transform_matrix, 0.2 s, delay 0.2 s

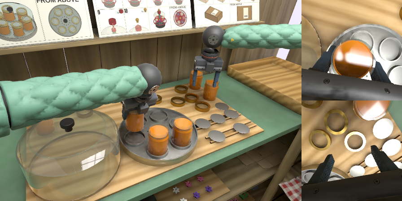R 807 -264 133, 0 0 -100, -51 -86 0, 80. L 755 100 112, 46 0 -89, 0 -100 0, 66. Base. Camera 191 332 559, 74 -39 -54, -45 -89 3
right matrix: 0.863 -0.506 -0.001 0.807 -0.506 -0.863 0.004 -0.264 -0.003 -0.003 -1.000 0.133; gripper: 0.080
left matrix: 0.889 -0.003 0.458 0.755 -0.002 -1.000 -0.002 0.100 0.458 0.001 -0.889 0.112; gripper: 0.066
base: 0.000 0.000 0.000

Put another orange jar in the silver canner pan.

right matrix: 0.862 -0.506 0.003 0.846 -0.506 -0.862 -0.001 -0.349 0.003 0.000 -1.000 0.136
left matrix: 0.891 -0.002 0.455 0.716 -0.002 -1.000 0.000 0.116 0.455 -0.001 -0.891 0.111; gripper: 0.056
